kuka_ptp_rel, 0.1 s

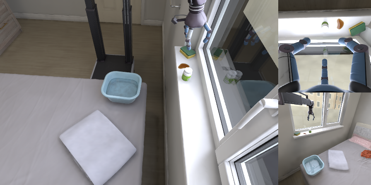R joints -40 219 219 8 -82 -109, 722 617 713, 1 20 -98, -85 51 10, 85, tips 0 -51 147, 43 25 147, -43 25 147. Torso joints 959. Camera 1431 398 1198, -61 -3 -79, -7 100 2

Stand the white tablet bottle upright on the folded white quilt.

GRIP(85.2)
